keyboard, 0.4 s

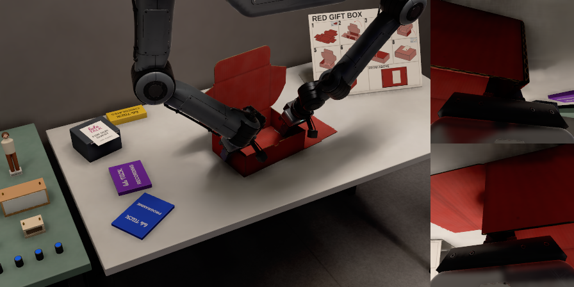R 218 1025 1478, -28 87 40, -82 0 -58, 7. L 29 1016 1340, -29 86 42, -81 1 -58, 16. Base. Camera 1045, -1 59 81, 100 1 0

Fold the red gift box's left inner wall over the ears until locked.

R> x2 L> d1 r1 x7
